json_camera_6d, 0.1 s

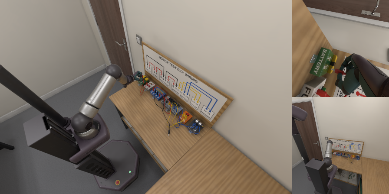R -23 -194 1346, 91 17 38, -10 -80 59, 2, tips 18 34 106, 18 57 108, 7 45 62, -10 43 56, -22 41 51. Base. Camera 1862, -7 -60 -80
{"arm": {"position": [-0.023, -0.194, 1.346], "rotation": [-0.403, 0.579, 0.709, -0.099, -0.798, 0.595], "gripper": 0.002, "thumb": [0.018, 0.034, 0.106], "index": [0.018, 0.057, 0.108], "middle": [0.007, 0.045, 0.062], "ring": [-0.010, 0.043, 0.056], "little": [-0.022, 0.041, 0.051]}, "base": [0.000, 0.000, 0.000]}

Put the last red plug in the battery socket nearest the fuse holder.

{"arm": {"position": [-0.023, -0.186, 1.355], "rotation": [-0.379, 0.568, 0.731, -0.101, -0.810, 0.577], "gripper": 0.000, "thumb": [0.019, 0.040, 0.103], "index": [0.020, 0.051, 0.105], "middle": [0.007, 0.045, 0.062], "ring": [-0.010, 0.043, 0.056], "little": [-0.022, 0.041, 0.052]}, "base": [0.000, 0.000, 0.000]}
